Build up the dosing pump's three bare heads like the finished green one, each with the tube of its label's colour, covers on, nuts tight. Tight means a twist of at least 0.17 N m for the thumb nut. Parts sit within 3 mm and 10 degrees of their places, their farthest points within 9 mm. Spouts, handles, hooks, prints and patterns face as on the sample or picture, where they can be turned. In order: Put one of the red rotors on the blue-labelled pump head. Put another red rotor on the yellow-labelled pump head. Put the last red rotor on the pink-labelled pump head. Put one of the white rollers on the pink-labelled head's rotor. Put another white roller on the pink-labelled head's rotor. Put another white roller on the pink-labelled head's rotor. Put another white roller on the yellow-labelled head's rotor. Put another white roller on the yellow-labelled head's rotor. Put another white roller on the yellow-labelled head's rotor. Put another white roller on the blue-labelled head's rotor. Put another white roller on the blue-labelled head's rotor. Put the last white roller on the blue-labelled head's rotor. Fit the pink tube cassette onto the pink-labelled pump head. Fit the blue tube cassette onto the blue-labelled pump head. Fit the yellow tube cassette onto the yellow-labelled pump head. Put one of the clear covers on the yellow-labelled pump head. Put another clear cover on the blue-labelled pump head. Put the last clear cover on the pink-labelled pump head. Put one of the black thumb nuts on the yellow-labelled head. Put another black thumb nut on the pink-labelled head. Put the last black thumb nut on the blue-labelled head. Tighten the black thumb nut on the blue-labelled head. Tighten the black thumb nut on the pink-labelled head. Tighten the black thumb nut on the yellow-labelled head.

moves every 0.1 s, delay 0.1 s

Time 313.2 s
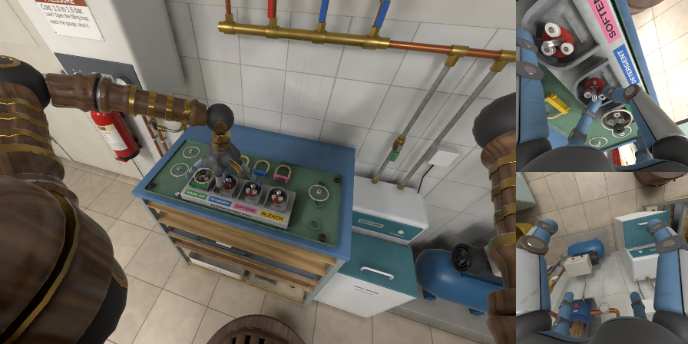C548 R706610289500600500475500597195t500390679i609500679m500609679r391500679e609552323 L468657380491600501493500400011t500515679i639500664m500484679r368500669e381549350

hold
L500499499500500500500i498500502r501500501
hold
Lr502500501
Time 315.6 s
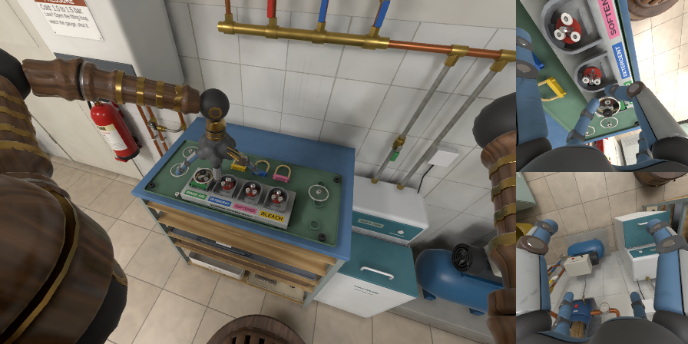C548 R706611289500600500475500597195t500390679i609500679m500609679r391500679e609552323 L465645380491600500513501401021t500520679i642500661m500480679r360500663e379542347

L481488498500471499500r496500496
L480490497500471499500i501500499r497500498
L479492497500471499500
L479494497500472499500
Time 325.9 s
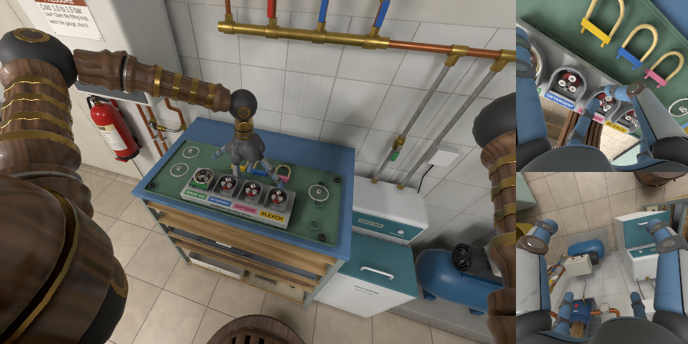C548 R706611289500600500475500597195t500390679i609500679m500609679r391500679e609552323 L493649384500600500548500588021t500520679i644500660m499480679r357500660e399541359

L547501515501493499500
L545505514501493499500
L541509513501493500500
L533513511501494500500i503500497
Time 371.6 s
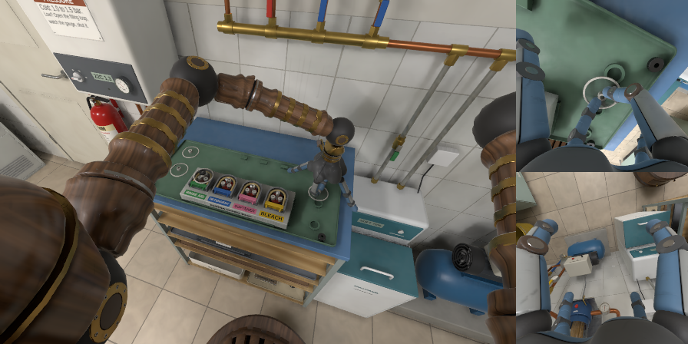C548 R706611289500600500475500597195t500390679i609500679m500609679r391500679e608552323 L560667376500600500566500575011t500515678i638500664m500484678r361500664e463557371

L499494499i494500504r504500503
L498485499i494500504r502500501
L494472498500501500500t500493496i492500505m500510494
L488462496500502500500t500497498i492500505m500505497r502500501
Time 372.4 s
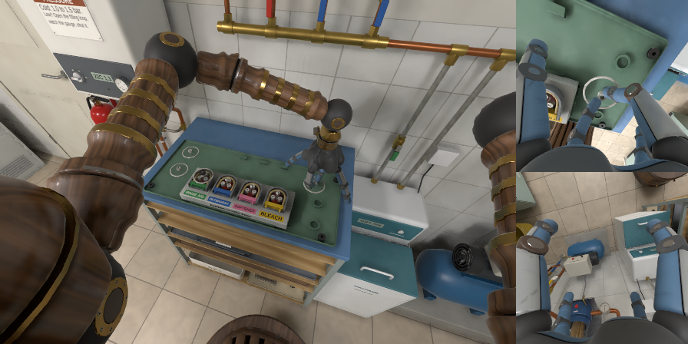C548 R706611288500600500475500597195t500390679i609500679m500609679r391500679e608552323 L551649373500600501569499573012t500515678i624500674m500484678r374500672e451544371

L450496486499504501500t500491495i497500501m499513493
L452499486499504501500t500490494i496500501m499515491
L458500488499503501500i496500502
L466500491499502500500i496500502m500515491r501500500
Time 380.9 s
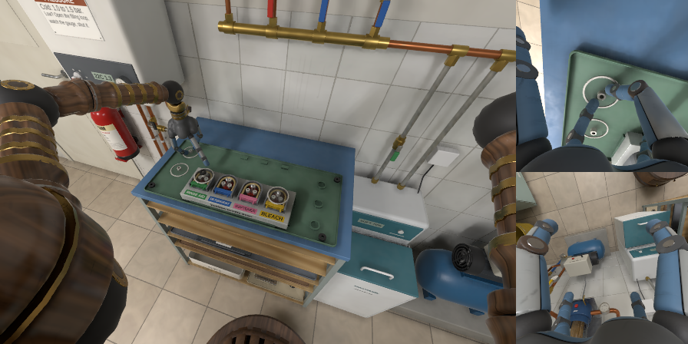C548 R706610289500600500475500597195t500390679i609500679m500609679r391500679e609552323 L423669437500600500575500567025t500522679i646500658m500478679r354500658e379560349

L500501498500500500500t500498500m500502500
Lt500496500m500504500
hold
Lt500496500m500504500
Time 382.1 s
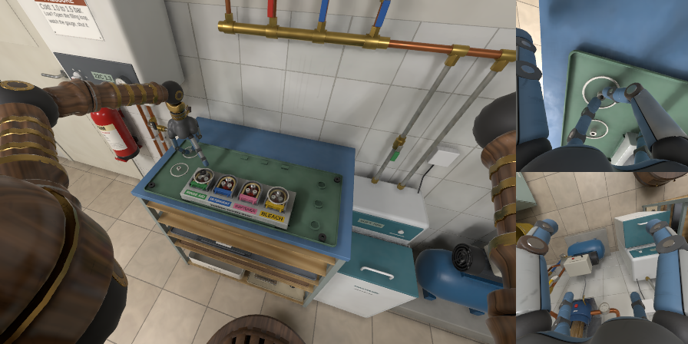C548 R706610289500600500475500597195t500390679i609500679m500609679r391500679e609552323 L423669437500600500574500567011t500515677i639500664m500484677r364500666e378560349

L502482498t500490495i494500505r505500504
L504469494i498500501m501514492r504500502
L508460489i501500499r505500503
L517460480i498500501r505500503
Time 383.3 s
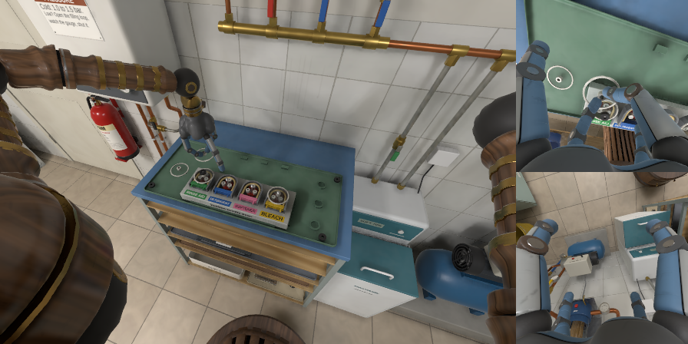C548 R706610289500600500475500597195t500390679i609500679m500609679r391500679e609552323 L449645406500600501574500567011t500515678i621500675m499485677r377500674e375537342

L534499460
L533500462i496500501r504500502
L531500465
L526500470
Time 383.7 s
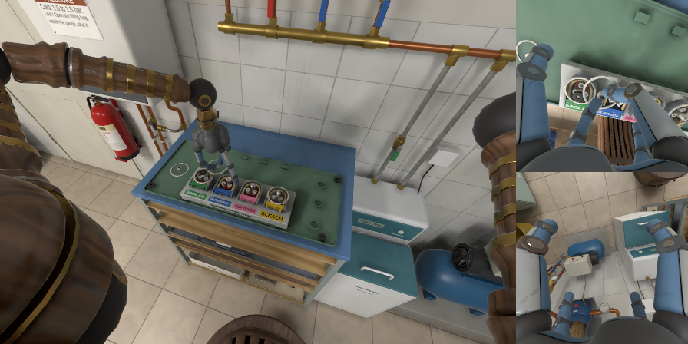C548 R706610289500600500475500597195t500390679i609500679m500609679r391500679e609552323 L464645390500600501574500567011t500515678i616500677m499485677r384500677e378533344

L520501476
L513502483
L507502490
L502500495
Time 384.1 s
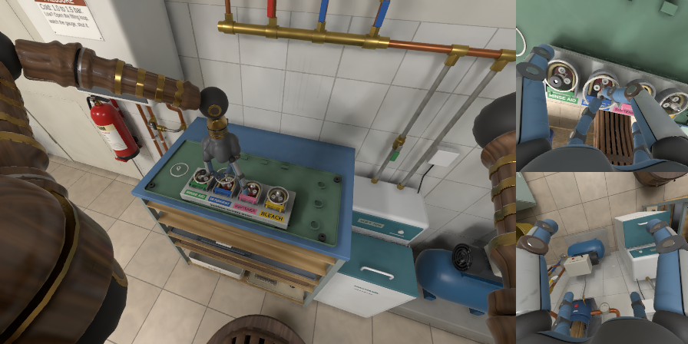C548 R706610289500600500475500597195t500390679i609500679m500609679r391500679e609552323 L472646381500600501574500567011t500515678i615500677m499485677r384500677e382532347

hold
L500499499
hold
hold
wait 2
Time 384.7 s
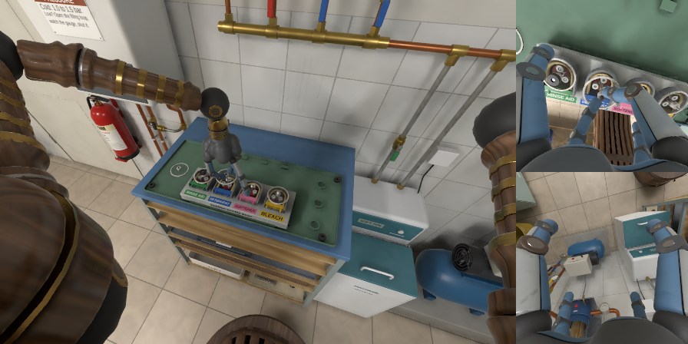C548 R706610289500600500475500597195t500390679i609500679m500609679r391500679e609552323 L472646380500600500574500567011t500515678i615500677m499485677r384500677e383532347

hold
L499500499
Lm503514492
L499500499
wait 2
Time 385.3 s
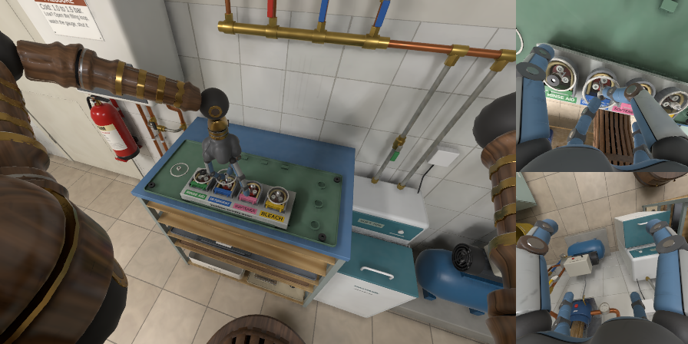C548 R706610289500600500475500597195t500390679i609500679m500609679r391500679e609552323 L472647381500600500574500567011t500515678i615500677m501485677r384500677e382532347

L499501499500501500500
L499503499
L500505499
L500506499
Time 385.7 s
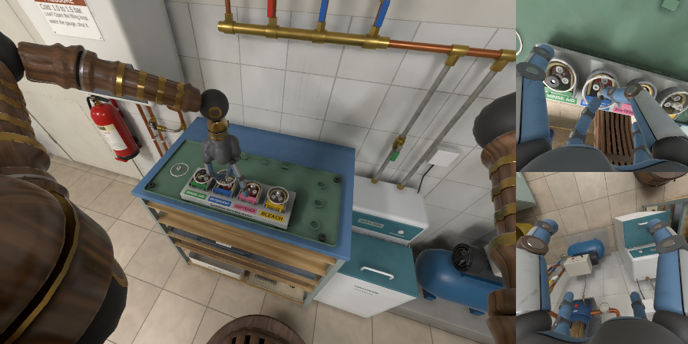C548 R706610289500600500475500597195t500390679i609500679m500609679r391500679e609552323 L472648381500600500575500566011t500515678i615500677m501485677r384500677e382533347

L500508499
L500510499
L500511499
L500510499m501513493
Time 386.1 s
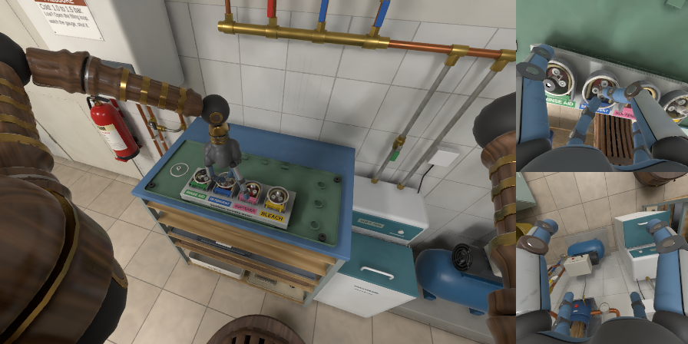C548 R706610289500600500475500597195t500390679i609500679m500609679r391500679e609552323 L472652381500600500575500566011t500515678i615500677m501485677r384500677e383535348

L500506499
L499502499
hold
hold
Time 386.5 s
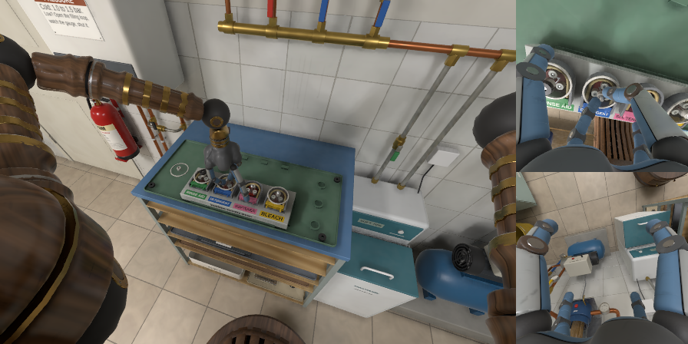C548 R706610289500600500475500597195t500390679i609500679m500609679r391500679e609552323 L472654380500600500575500566011t500515678i615500677m500485678r384500677e383537349

Lt500492496m501511494
Lt500497498m500504498
Lt500501500m500499500
Lt500501500m500499500
Lt500502500m500498500
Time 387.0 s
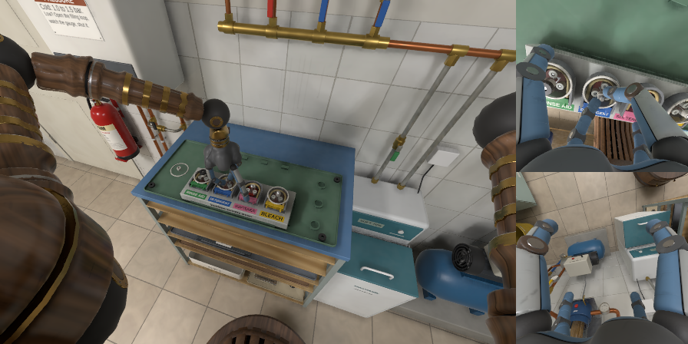C548 R706610289500600500475500597195t500390679i609500679m500609679r391500679e609552323 L472654380500600500575500566014t500517678i615500677m500483678r384500677e383537349

Lt500502500m500498500
Lt500504500i502500499m500497500r498500499
Li509500496m500497500r491500496
Lt500503500i516500492m500497500r483500491
Li521500488r483500490
L500498499t500501501i519500487m500498501r486500490
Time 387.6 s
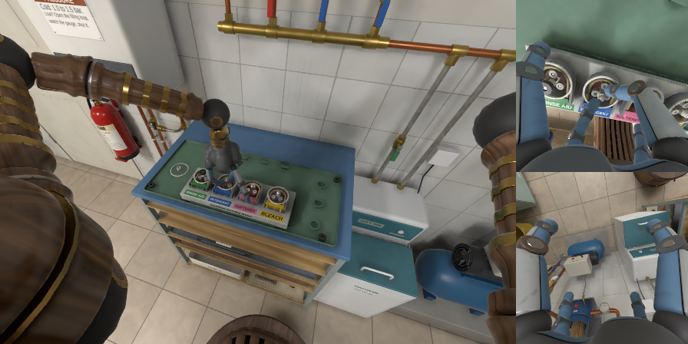C548 R706610289500600500475500597195t500390679i609500679m500609679r391500679e609552323 L472654380500600500575500566022t500521678i623500673m500479678r375500673e383537349

L498493499t500501501i514500490r489500491
L495487501i509500493r489500491
L484483507500503500500i505500496
L473482513500507500500r495500496
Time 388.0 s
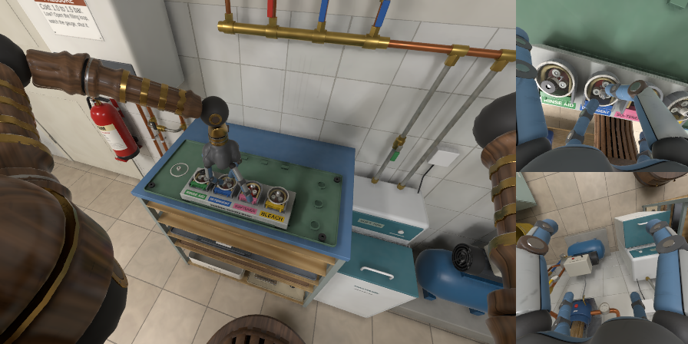C548 R706610289500600500475500597195t500390679i609500679m500609679r391500679e609552323 L471652381500600500575500566025t500522679i644500659m500478679r359500662e382536348

L463486517500509500500
L457491520500510500500
L454495522500511500500
L455497522500512500500
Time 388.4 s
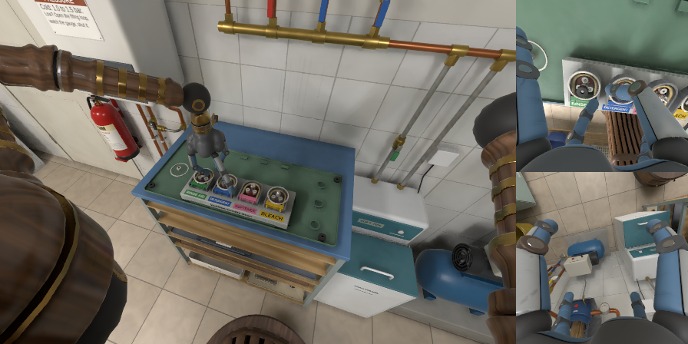C548 R706610289500600500475500597195t500390679i609500679m500609679r391500679e609552323 L456646388500600500583500556025t500522679i645500659m500477679r355500658e373533339

L455499522501512500500
L455501521501511501500
L455504520500511501500
L457507520500511501500
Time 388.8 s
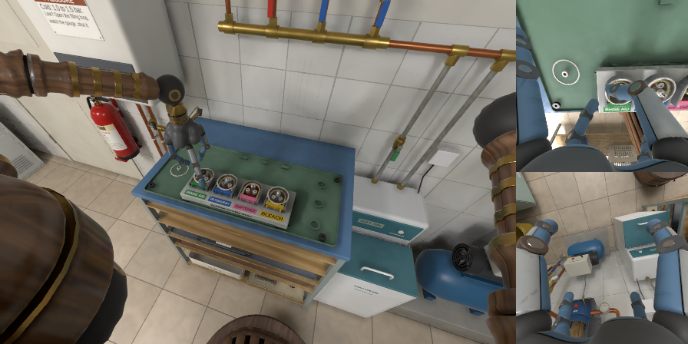C548 R706610289500600500475500597195t500390679i609500679m500609679r391500679e609552323 L436646398500600500591500541025t500522679i645500659m500477679r355500658e365535332

L460513519501511500500
L466519517501510500500
L477523511501508501500
L488522505501506501500
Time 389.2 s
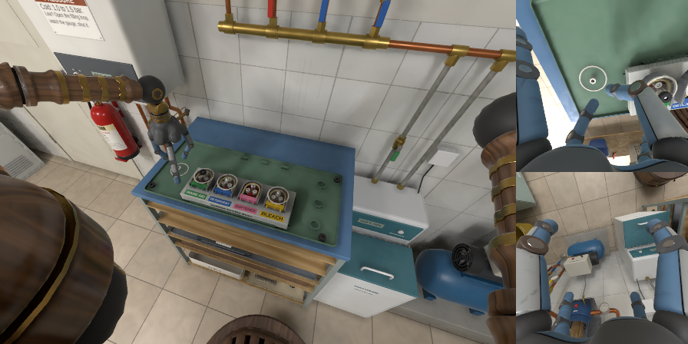C548 R706610289500600500475500597195t500390679i609500679m500609679r391500679e610552323 L419652407501600500597499525025t500522679i645500659m500477679r355500658e361542329

L496516501
L499509499
L501504498
hold
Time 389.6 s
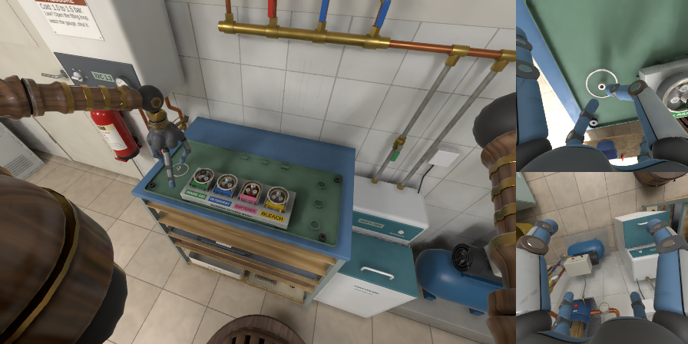C548 R706610289500600500475500597195t500390679i609500679m500609679r391500679e609552323 L416659409500600500598500520025t500522679i645500659m500477679r355500658e360547329

hold
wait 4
L501498499
hold
hold
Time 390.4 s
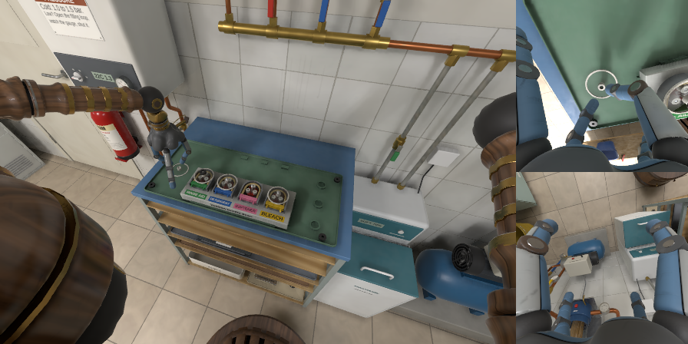C548 R706610289500600500475500597195t500390679i609500679m500609679r391500679e609552323 L416660409500600500598500520025t500522679i645500659m500477679r355500658e360547330

L501499499
hold
L501500499
L500505499
L500512500
L500516500
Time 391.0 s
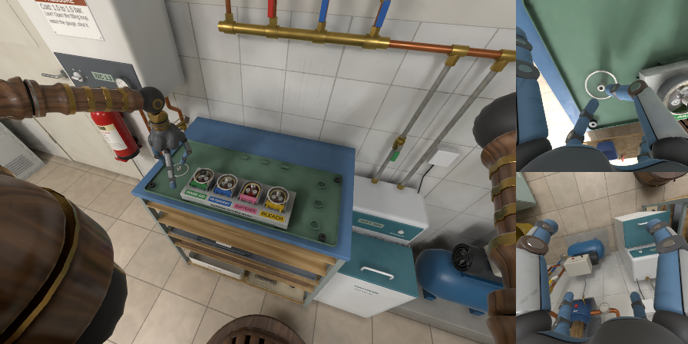C548 R706610289500600500475500597195t500390679i609500679m500609679r391500679e609552323 L416661409500600500598500520025t500522679i645500659m500477679r355500658e360548330

L500517499
L500514498
L501509499
L501503499
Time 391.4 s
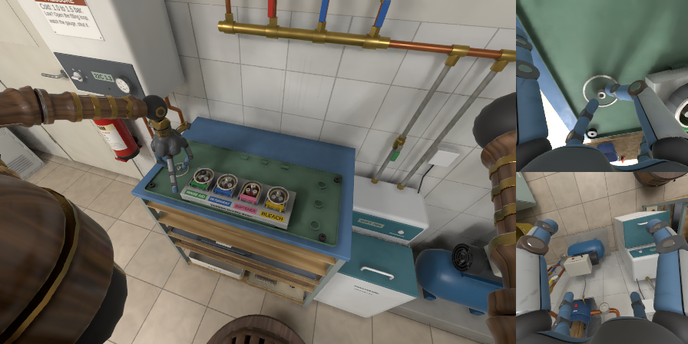C548 R706610289500600500475500597195t500390679i609500679m500609679r391500679e609552323 L416668409500600500598500520025t500522679i645500659m500477679r355500658e361553331

Lt500501500
L500501499
Lm500499500
Lt500498500m500502500
Lt500496500m500504500
hold
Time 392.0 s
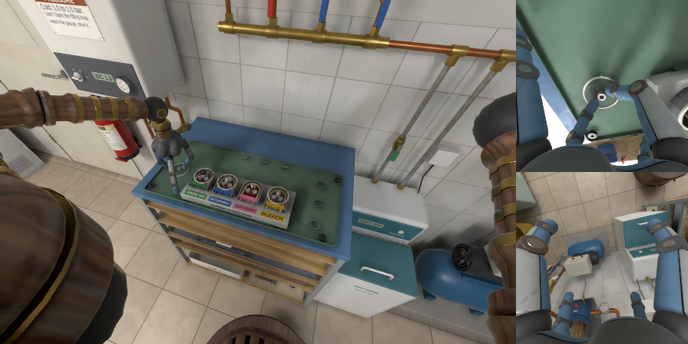C548 R706610289500600500475500597195t500390679i609500679m500609679r391500679e609552323 L416669410500600500598500520024t500522678i645500659m500478678r355500658e361553332

Lt500496500m500504500
Lt500496501m500504501
Lt500496501m500504501
Lt500499499m500503498
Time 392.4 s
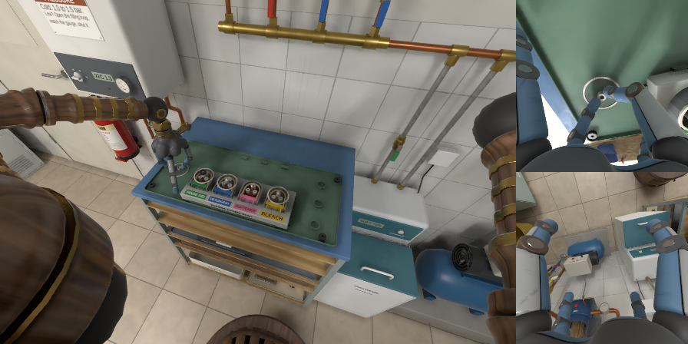C548 R706610289500600500475500597195t500390679i609500679m500609679r391500679e609552323 L416669410500600500598500520014t500517679i645500659m500483679r355500658e361553332

Lt500495496i498500501m500509494r505500504
L501500498t500491493i494500505m500514490r508500506
L501492498t500491494i491500507m500515491r508500506
L502482498t500490494i493500506m500515491r508500506
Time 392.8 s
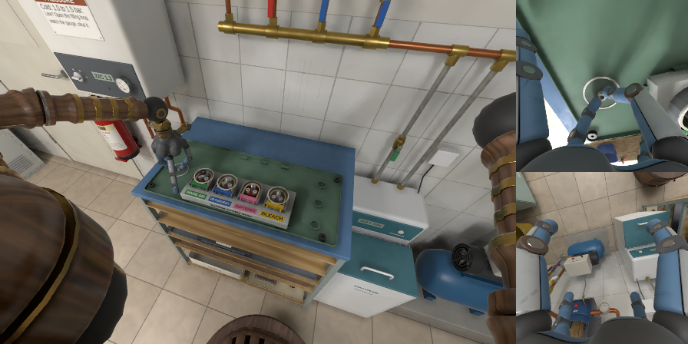C548 R706610289500600500475500597195t500390679i609500679m500609679r391500679e609552323 L416669409500600500598500520011t500515678i640500663m500485678r359500661e361553332

L506469496i495500504m500514492r508500506
L512460493i497500502r508500505
L523460488r508500505
L533466484i498500501r508500505
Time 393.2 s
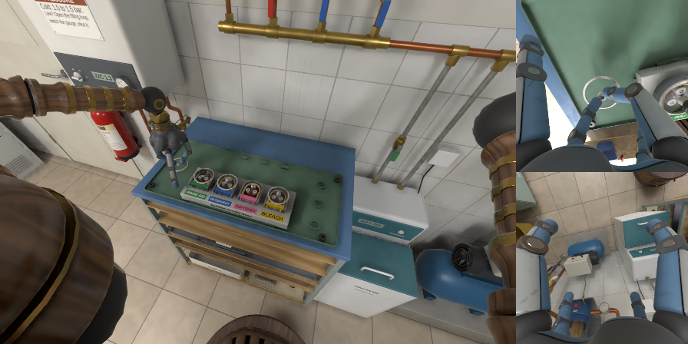C548 R706610289500600500475500597195t500390679i609500679m500609679r391500679e610552323 L419657408500600501598500520010t500515677i631500669m500485677r368500668e361546330

L541476480i498500501r508500505
L545484479i497500502r509500505
L548491478i495500503r508500504
L548496477
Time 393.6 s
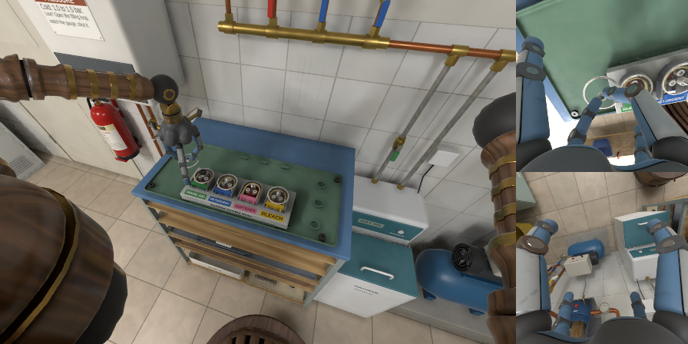C548 R706610289500600500475500597195t500390679i609500679m500609679r391500679e609552323 L435646401500600501598500520010t500515677i628500671m500485677r378500674e365537332

L548499476i498500501r504500502
L548499477i498500501
L547499477
L547499477
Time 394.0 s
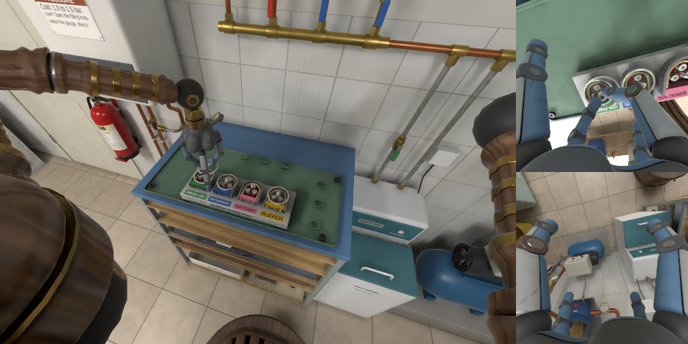C548 R706610289500600500475500597195t500390679i609500679m500609679r391500679e609552323 L456645391500600501598500520010t500515677i624500674m500485677r384500677e373535340

L547499477i498500501
L547500477
L546500478
L543500479
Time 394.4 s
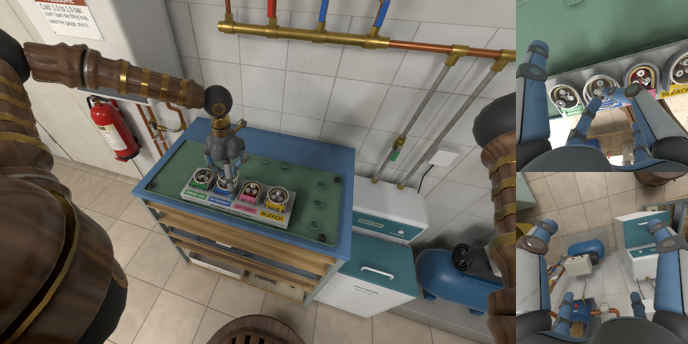C548 R706610289500600500475500597195t500390679i609500679m500609679r391500679e609552323 L476646381500600501598500520010t500515677i623500674m500485677r385500677e385534349

L536500482i498500501
L528500485
L518501490
L510502494
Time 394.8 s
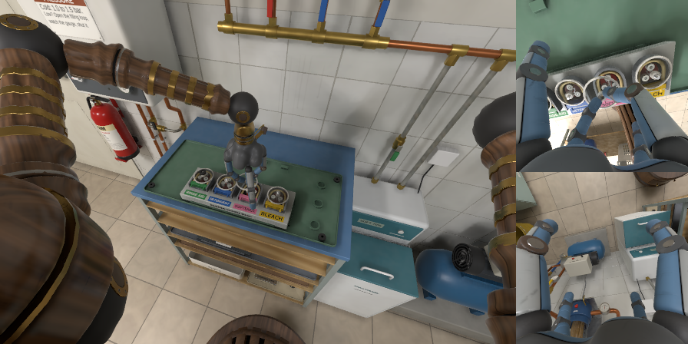C548 R706610289500600500475500597195t500390679i609500679m500609679r391500679e609552323 L492646373499600500598500520010t500515677i621500675m500485677r385500677e397535357

L504501497
hold
hold
hold
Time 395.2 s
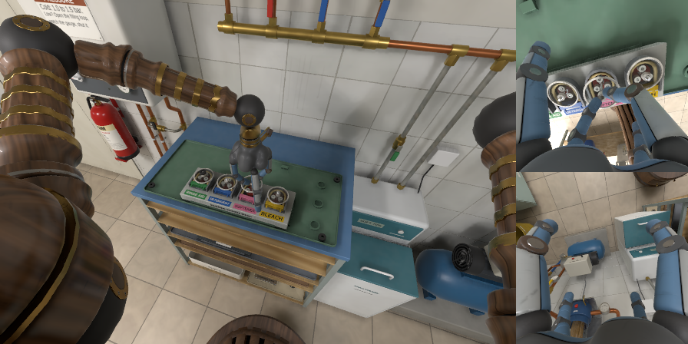C548 R706610289500600500475500597195t500390679i609500679m500609679r391500679e609552323 L495647372500600500598500520010t500515677i621500675m500485677r385500677e400535358

hold
hold
hold
L499500500
L498500500
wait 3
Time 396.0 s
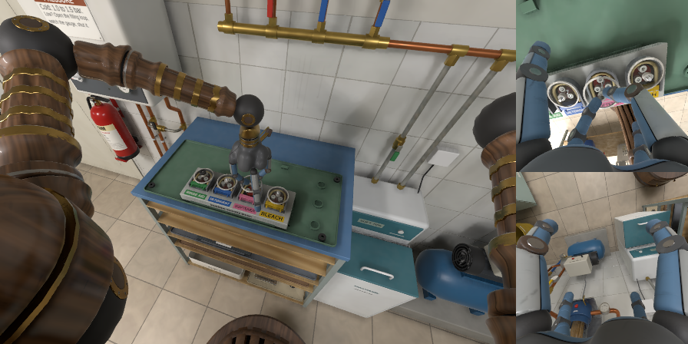C548 R706610289500600500475500597195t500390679i609500679m500609679r391500679e609552323 L495647372500600500598500520010t500515677i621500675m500485677r385500677e399536358

L500502499
L500504500499499500500
L500505500
L499505500500500500500
L499508499
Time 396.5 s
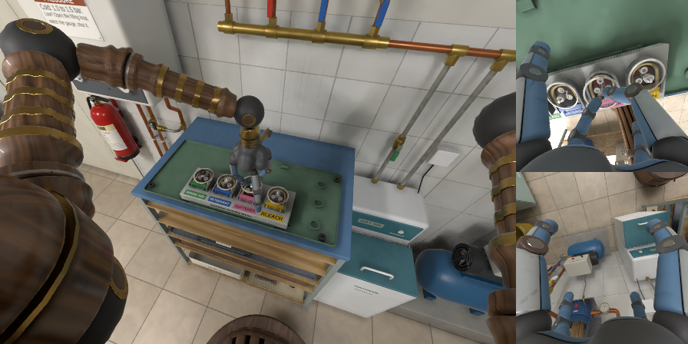C548 R706610289500600500475500597195t500390679i609500679m500609679r391500679e609552323 L495648372500600499598500521010t500515677i621500675m500485677r385500677e400537359

L499511498
L500512499
L500510499
L499506499
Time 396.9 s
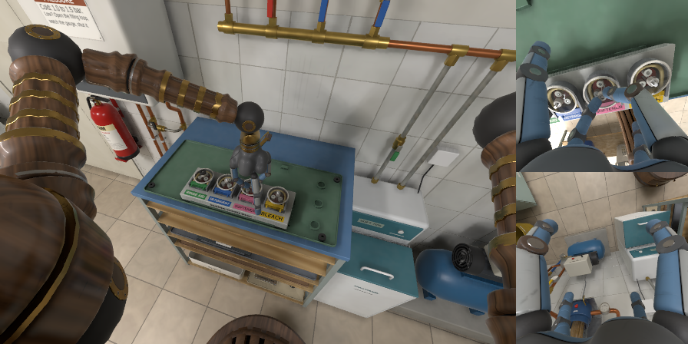C548 R706610289500600500475500597195t500390679i609500679m500609679r391500679e609552323 L495653373500600500598500520010t500515677i621500675m500485677r385500677e401540360

hold
hold
hold
Lt500495497m500507496
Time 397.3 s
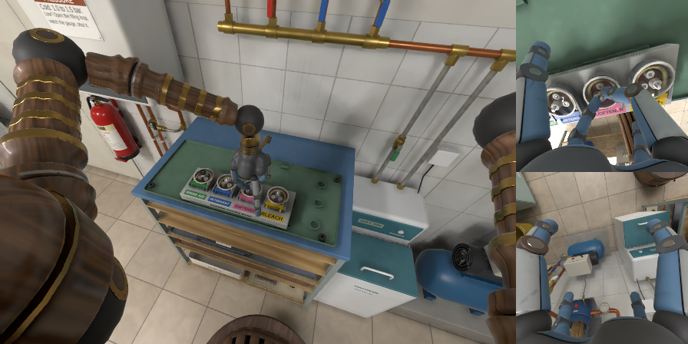C548 R706610289500600500475500597195t500390679i609500679m500609679r391500679e609552323 L495655373500600500598500520010t500515677i621500675m500485677r385500677e401541360

Lt500499500m500501500
Lt500501500m500499500
Lt500502500m500499500
Lt500502499m500498499
Lt500503499m500497499
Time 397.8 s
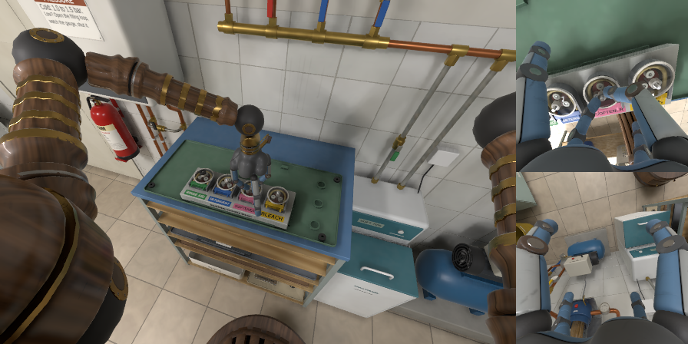C548 R706610289500600500475500597195t500390679i609500679m500609679r391500679e609552323 L495654373500600500598500520014t500517678i621500675m500483678r385500677e401541360

Lt500507500i510500494m500493500r487500493
Lt500507501i515500491m500492501r483500491
Li519500487m500494502r483500490
Lt500502501r484500489
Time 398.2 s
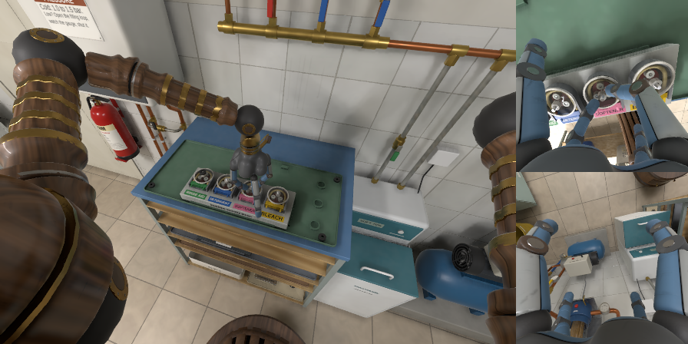C548 R706610289500600500475500597195t500390679i609500679m500609679r391500679e609552323 L495655373500600500598500520026t500523678i629500671m500478677r375500672e401541360

L500496498t500502501m500498501r486500489
L501490498i505500496r489500491
L508485494500501500500i504500496
L519483486500504500500i505500496
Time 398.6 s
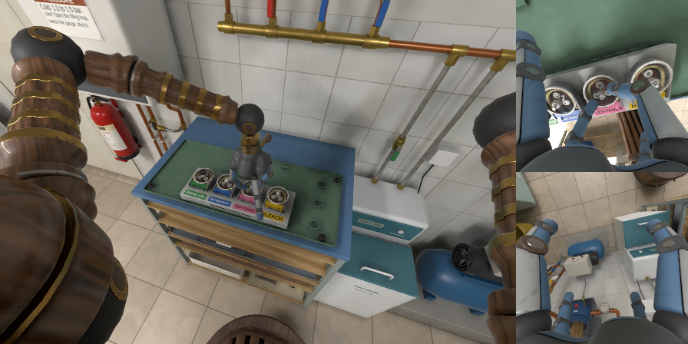C548 R706610289500600500475500597195t500390679i609500679m500609679r391500679e609552323 L496653372500600500598500520032t500526679i638500665m500474679r357500660e401540360

L529484478500507500500i506500494r498500499
L536488473500508501500
L540492472500509500500
L541496471500510500500i505500496
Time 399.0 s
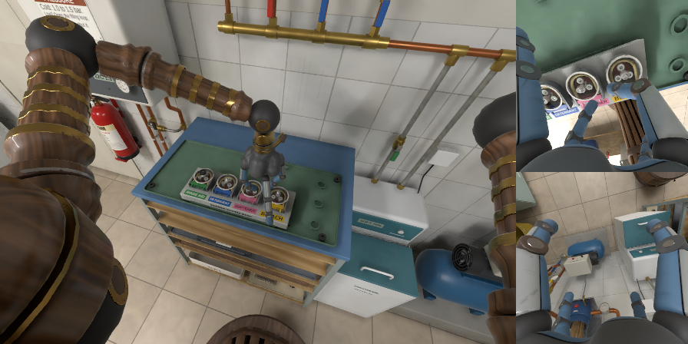C548 R706610289500600500475500597195t500390679i609500679m500609679r391500679e609552323 L507646364500600500599501512033t500526679i642500661m500474679r353500657e411536363

L540498470500510500500i505500496
L540499470500509500500
L540500470500509499500
L541501471499510499500
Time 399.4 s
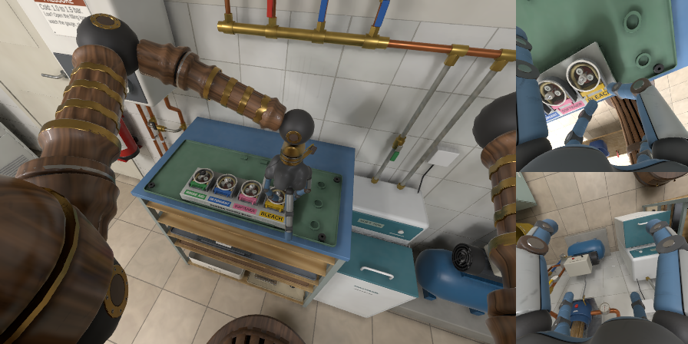C548 R706610289500600500475500597195t500390679i609500679m500609679r391500679e609552323 L525645352499600500600501497033t500526679i645500659m500474679r354500657e430537368

L540503471499510499500
L540506471500509499500
L537511473500509499500
L532517475500509500500
